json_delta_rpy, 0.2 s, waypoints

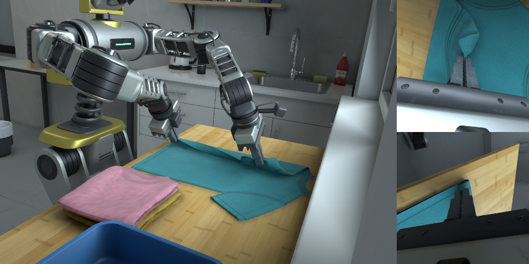R 269 48 32, 1 61 -79, 0 79 61, 4. L 561 -16 45, 27 35 -90, 10 -94 -34, 3. Base. Camera 737 -855 386, -37 87 -31, 91 41 6

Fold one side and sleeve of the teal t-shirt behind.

{"right": {"position": {"x": -0.1, "y": -1.2, "z": -2.8}, "rotation": {"roll": 2.0, "pitch": 0.1, "yaw": 0.0}, "grip": 0.00}, "left": {"position": {"x": -0.7, "y": -4.5, "z": -10.1}, "rotation": {"roll": 1.1, "pitch": -1.2, "yaw": 0.2}, "grip": 0.00}}
